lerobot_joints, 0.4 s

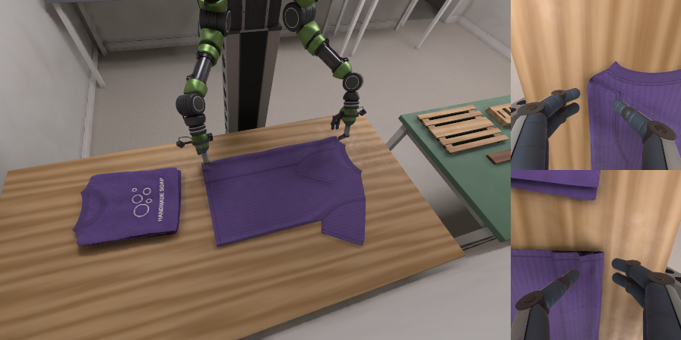R joints 29 -23 98 30 -45 130, 323 -311 871, -3 0 -100, -99 -10 3, 45, tips 0 -32 145, 12 31 146, -12 31 146. L joints 29 -23 97 30 -45 129, 326 314 870, -3 0 -100, 99 -11 -3, 46, tips 0 32 145, 12 -31 147, -12 -31 146. Torso joints 844. Base. Camera 892 -325 1663, -49 22 -84, 29 95 8
{"right_j1.pos": 28.7, "right_j2.pos": -23.5, "right_j3.pos": 97.6, "right_j4.pos": 30.0, "right_j5.pos": -45.2, "right_j6.pos": 129.6, "right_grip.pos": 36, "right_thumb_x.pos": 0.0, "right_thumb_y.pos": -31.7, "right_thumb_z.pos": 145.3, "right_index_x.pos": 11.5, "right_index_y.pos": 30.8, "right_index_z.pos": 146.4, "right_middle_x.pos": -11.5, "right_middle_y.pos": 30.6, "right_middle_z.pos": 146.3, "left_j1.pos": 28.8, "left_j2.pos": -22.9, "left_j3.pos": 97.0, "left_j4.pos": 30.0, "left_j5.pos": -45.1, "left_j6.pos": 129.1, "left_grip.pos": 36, "left_thumb_x.pos": 0.0, "left_thumb_y.pos": 31.9, "left_thumb_z.pos": 145.5, "left_index_x.pos": 11.5, "left_index_y.pos": -30.7, "left_index_z.pos": 146.7, "left_middle_x.pos": -11.5, "left_middle_y.pos": -30.8, "left_middle_z.pos": 146.3, "t1.pos": 843.7, "forward.pos": 0.0, "left.pos": 0.0, "turn_left.pos": 0.0}

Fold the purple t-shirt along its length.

{"right_j1.pos": 25.0, "right_j2.pos": -21.4, "right_j3.pos": 100.5, "right_j4.pos": 26.2, "right_j5.pos": -47.1, "right_j6.pos": 136.5, "right_grip.pos": 36, "right_thumb_x.pos": 0.0, "right_thumb_y.pos": -32.1, "right_thumb_z.pos": 145.6, "right_index_x.pos": 11.5, "right_index_y.pos": 31.0, "right_index_z.pos": 146.7, "right_middle_x.pos": -11.5, "right_middle_y.pos": 30.9, "right_middle_z.pos": 146.6, "left_j1.pos": 25.9, "left_j2.pos": -20.8, "left_j3.pos": 100.0, "left_j4.pos": 27.4, "left_j5.pos": -47.5, "left_j6.pos": 135.1, "left_grip.pos": 36, "left_thumb_x.pos": 0.0, "left_thumb_y.pos": 32.5, "left_thumb_z.pos": 145.3, "left_index_x.pos": 11.5, "left_index_y.pos": -31.1, "left_index_z.pos": 146.6, "left_middle_x.pos": -11.5, "left_middle_y.pos": -30.7, "left_middle_z.pos": 146.2, "t1.pos": 843.7, "forward.pos": 0.0, "left.pos": 0.0, "turn_left.pos": 0.0}
